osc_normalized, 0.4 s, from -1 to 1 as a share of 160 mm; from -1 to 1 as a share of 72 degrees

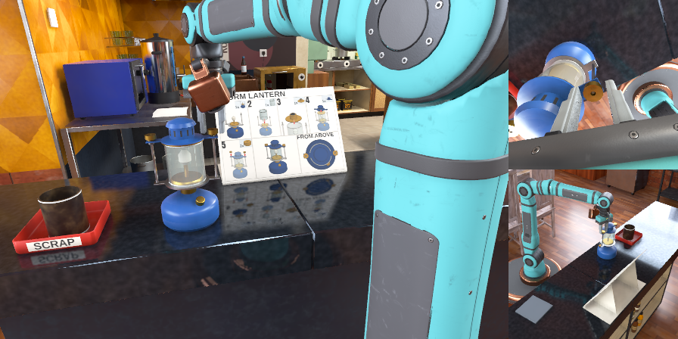R 625 -32 1034, 0 0 -100, -60 -80 0, 34. Camera -83 282 1224, 80 -48 -36, -53 -85 -3

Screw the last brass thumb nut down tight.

[-0.002, -0.001, -0.002, 0.001, 0.001, -0.001, 1.00]
